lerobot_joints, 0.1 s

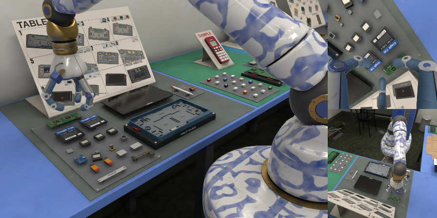R joints -21 47 -6 67 5 66 -2, 611 178 65, -2 1 -100, 96 28 -1, 52, tips 0 -34 135, 29 17 135, -29 17 135. Torso joints 412. Base. Camera -84 497 419, 65 -61 -45, -68 -73 -1
{"j1.pos": -20.6, "j2.pos": 47.4, "j3.pos": -5.5, "j4.pos": 67.4, "j5.pos": 5.4, "j6.pos": 66.0, "j7.pos": -1.6, "grip.pos": 37, "thumb_x.pos": 0.0, "thumb_y.pos": -34.2, "thumb_z.pos": 135.3, "index_x.pos": 29.5, "index_y.pos": 16.5, "index_z.pos": 135.1, "middle_x.pos": -29.4, "middle_y.pos": 17.0, "middle_z.pos": 135.1, "t1.pos": 412.2, "forward.pos": 0.0, "left.pos": 0.0, "turn_left.pos": 0.0}

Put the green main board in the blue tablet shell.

{"j1.pos": -20.5, "j2.pos": 56.5, "j3.pos": -7.3, "j4.pos": 53.1, "j5.pos": 7.6, "j6.pos": 70.5, "j7.pos": 8.1, "grip.pos": 37, "thumb_x.pos": 0.0, "thumb_y.pos": -34.8, "thumb_z.pos": 135.4, "index_x.pos": 29.8, "index_y.pos": 16.6, "index_z.pos": 135.0, "middle_x.pos": -29.7, "middle_y.pos": 17.1, "middle_z.pos": 135.0, "t1.pos": 412.3, "forward.pos": 0.2, "left.pos": 0.2, "turn_left.pos": 0.0}
